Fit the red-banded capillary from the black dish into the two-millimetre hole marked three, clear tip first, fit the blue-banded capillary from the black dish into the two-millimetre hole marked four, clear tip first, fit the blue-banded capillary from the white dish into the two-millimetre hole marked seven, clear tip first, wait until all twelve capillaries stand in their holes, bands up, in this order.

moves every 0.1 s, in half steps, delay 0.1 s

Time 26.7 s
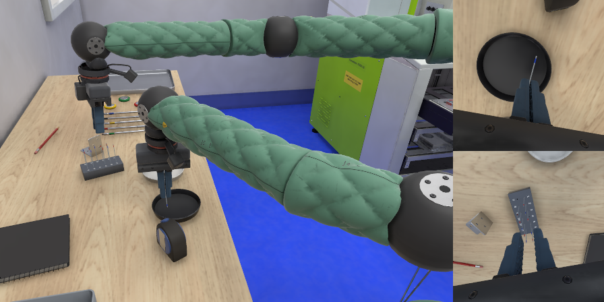C530 R427598448492600495549500413018e548549503 L473622411497600501403498478001e574565329

R494400492e483454436 L475474518505536527500
R493424490e487468431 L468472523504542534500
R493448490e488478430 L463470526502550540500
R495470493e489488435 L459466530498554544500
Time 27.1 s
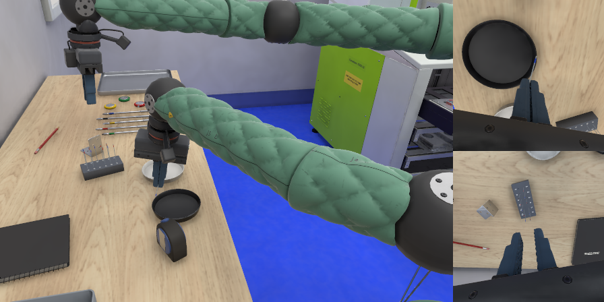C530 R425580447493600495549500413018e547539499 L468618415481598507402480502000e574563326

R498488496e492500444 L462470530494552546500
R500492497e492500449 L458460532491552549500
L460462531487550550500
L462462530482548552500
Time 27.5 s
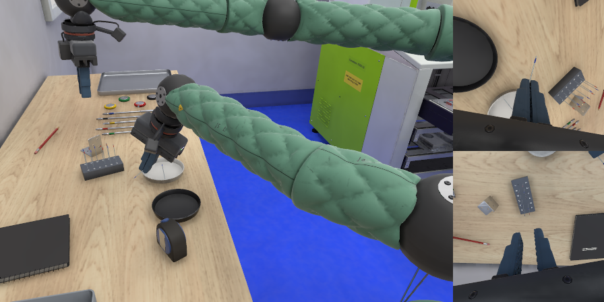C530 R423577446493600496549500413018e546537496 L459611422455588516421452538000e574561322

L462464530480546552500e498496514
L460462529478542553500e495496520
L462462530475538553500e495494523
L463462531471536555500
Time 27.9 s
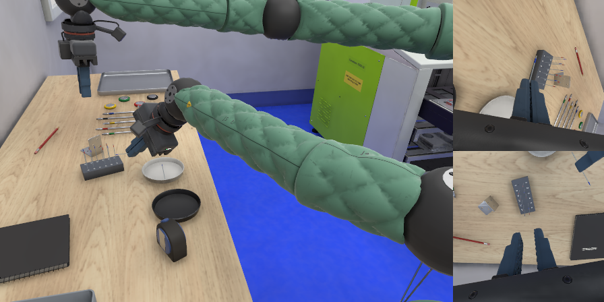C530 R423576446493600496549500413018e546536496 L450604428432569523459438567000e574558322

L463460531470532557500
L465462530467528557500
L466466526466524555500
L466468526464520557500
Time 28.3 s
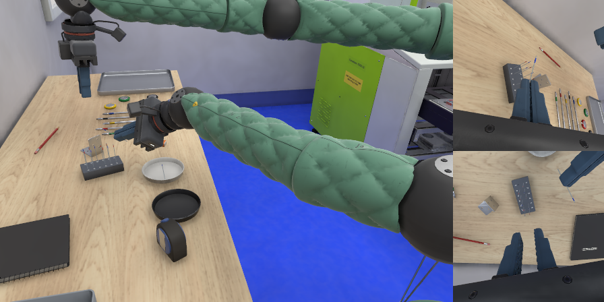C530 R423577446493600496549500413018e546536496 L443598434417548529497445583000e573557325

L467472527464516557500
L466480526467512551500
L463482523468508547500
L465488520476504538500
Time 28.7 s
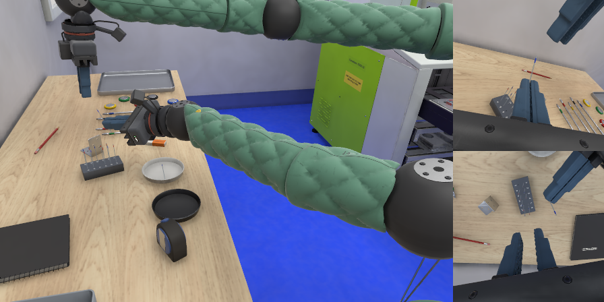C530 R424576446493600496549500413018e546536496 L434592441407518532528476593000e573563332

L468488517481502529500
L474492511488500519500
L479490508493500513500
L486494503
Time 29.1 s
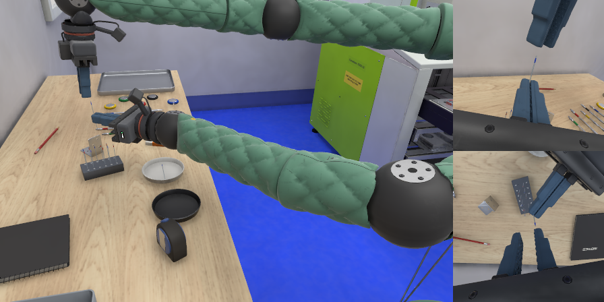C530 R423577446493600496549500413018e546536496 L426590445406503533533497594000e573569342

R504496496 L492494500
hold
L503494500
L503494500499498501500
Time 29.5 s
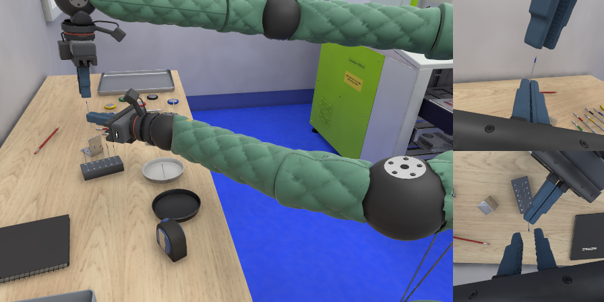C530 R423577446493600496549500413018e546536496 L423590446406501533533499594000e573570346

hold
L504492498
R506498500
R504506498
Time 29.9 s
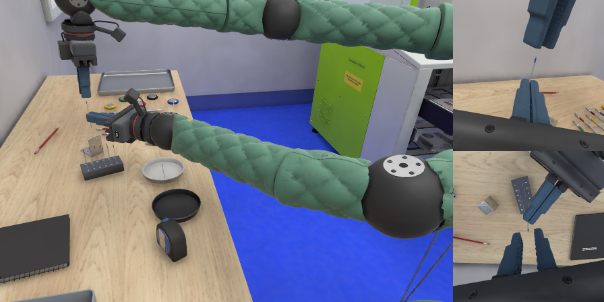C530 R423577446493600496549500413018e546536496 L423590446405500532532500595000e573570347

R504516498
R503524497
R504524498
R504514498
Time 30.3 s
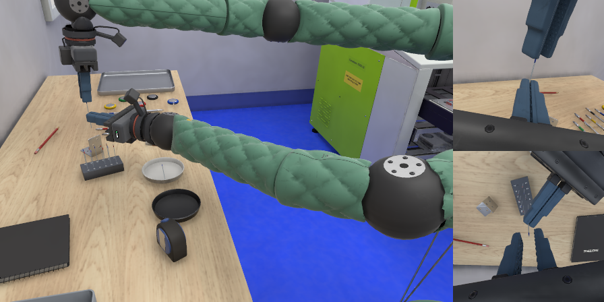C530 R423580446493600496549500413018e546538496 L423590446405500532532500595000e573570347

R504504498501498501493
hold
hold
hold
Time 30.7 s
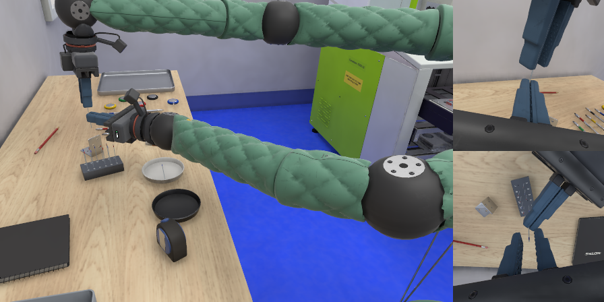C530 R423583446492600496550501413017e546539496 L423590446405500532532500595000e573570347

R504496498499500501496
hold
R506496500500500500497 L504494498501500501540
L504492498501500501540
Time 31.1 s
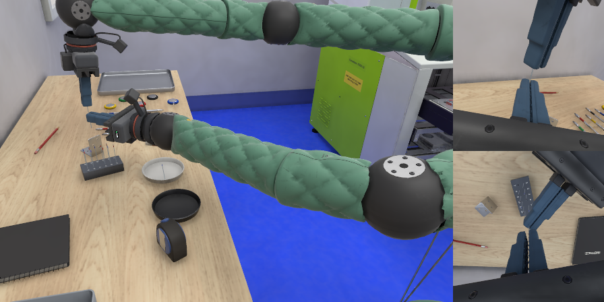C530 R423583446492600496550500413004e546540497 L423590446405500532532500595000e573570347

L504494498500500500540
L504492498500500500534
R504494498
hold
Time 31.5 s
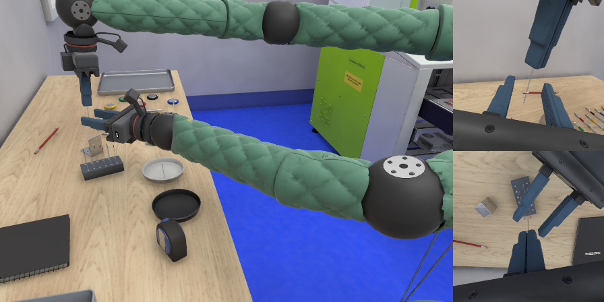C530 R423583446492600496550500413000e546540497 L423590446405500532532500595040e573571347

L506494497
L518494492
L533494487
L550494481505500494500
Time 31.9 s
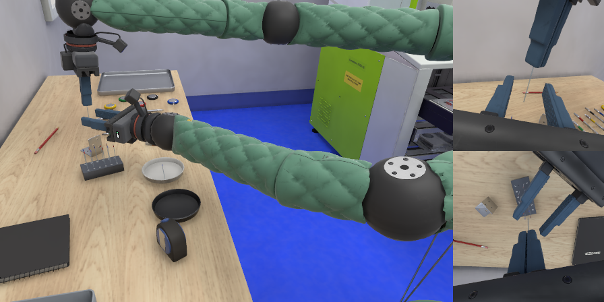C530 R423583446492600496550500413000e546540497 L424591445405500532532500595042e573571345

R506496497 L560496479511500485500
L554498479520498472500
R504496498 L546504485529496459500
L542506487537492447500
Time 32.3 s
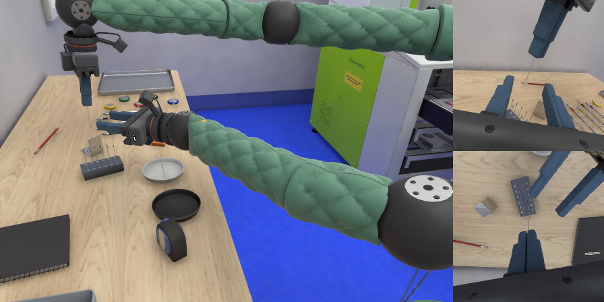C530 R423583446492600496550501413000e546540497 L435591441406508532531489594042e574568332

L542508487541488440500
R504498498 L545508484544480434500e498488496
R506502500 L552510482546470429500e500508506
R506512500 L557516482546462423500
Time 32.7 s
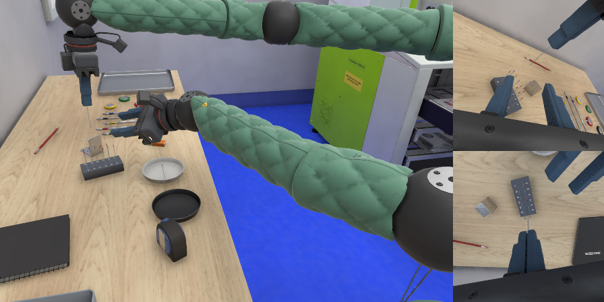C530 R423583446492600496550500413000e546540497 L443592439412536530510453588042e574562325

R506520500 L557512482542456425500
R506528500 L559514480538450426500
R506534500 L560518479534444428500
R504538498 L561520477528436428500
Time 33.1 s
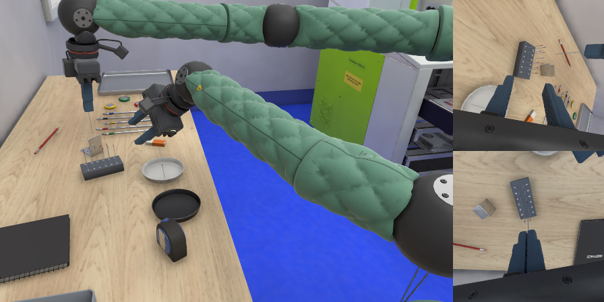C530 R424587446492600496550500413000e546542498 L455596435433571523456437564042e574563325

R504540498 L563520479521430430500e491502560
R504538498 L561518477513428433500
R504538498 L561516477504428439500
R504536498 L557518479498432446500e492490565
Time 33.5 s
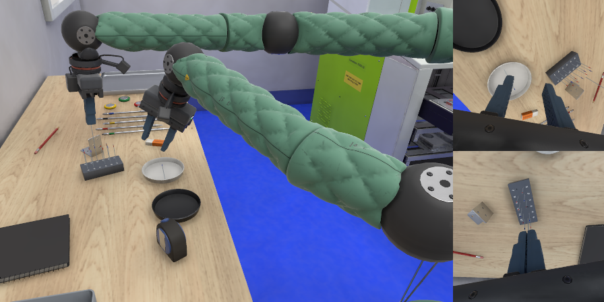C530 R424596446492600496550500413000e546547498 L467601431466593512409464521042e573563332

R504536498 L546514482494442456500e493486561
R504534498 L532510486493458469500
R506532497 L524510492495472479500
R504522498 L514508494497486489500
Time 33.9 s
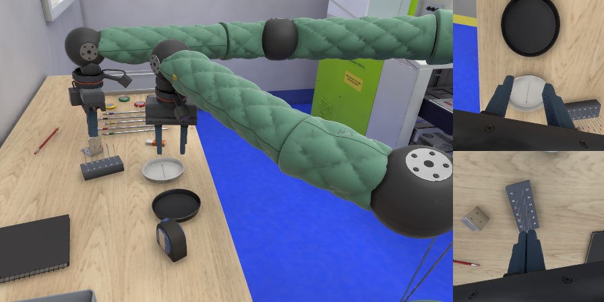C530 R424605446492600496550500413000e547551498 L476605428495600502402496481042e572562340

R504512498 L505504494498494496500
R504504498 L504500498
L504498498
hold
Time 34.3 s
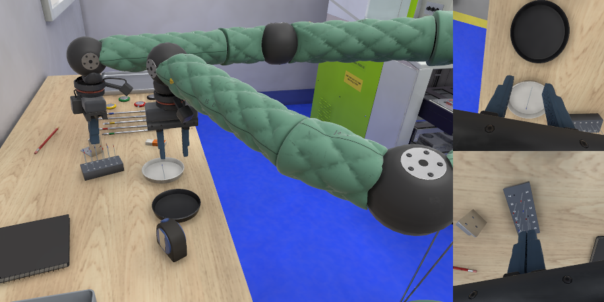C530 R424609446492600496550500413000e547553498 L477606427500600500403500475042e572563341

hold
hold
R507500498
R508504500
R508506500
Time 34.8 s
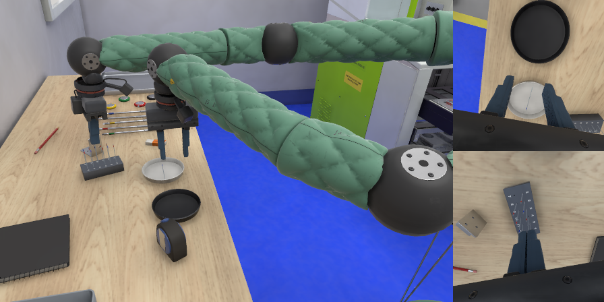C530 R424609446492600496550500413000e547554498 L478606427500600500403500475042e572563341

R504504498
hold
R503498497
R504500498e490502455
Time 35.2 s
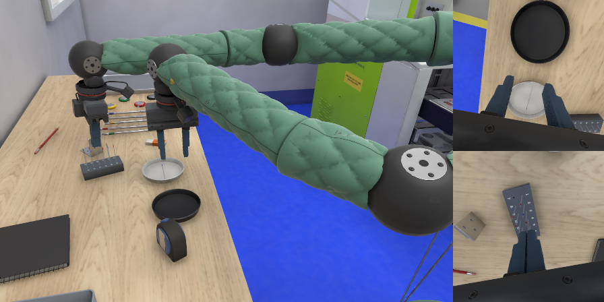C530 R424611446492600496550500413000e547555498 L478606427500600500403500475042e572563341

R504502498e491502457
hold
hold
hold
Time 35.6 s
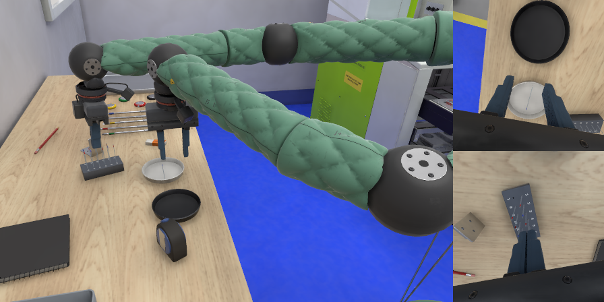C530 R424612446492600496550500413000e547554498 L478606427500600500403500475042e572563341

hold
R504504498
R504512498
R504516498
R504514498
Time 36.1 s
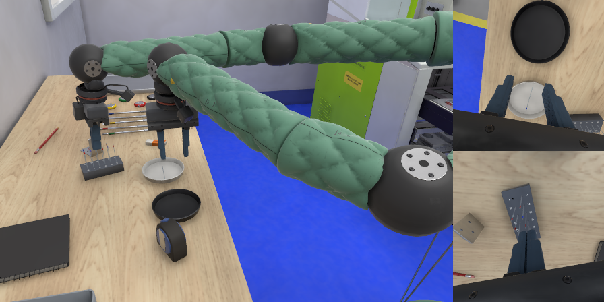C530 R424614446492600496550500413000e547555498 L478606427500600500403500475042e572563341

R504506498500502500500
R504500498500502500510
R504496498500500500507
hold
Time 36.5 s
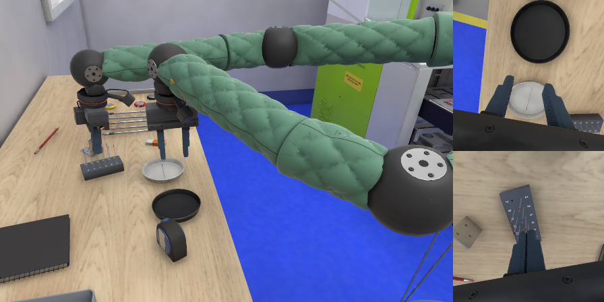C530 R424616446492600496549500413000e547556498 L478606427500600500403500475042e572563341

hold
hold
hold
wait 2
R501478499
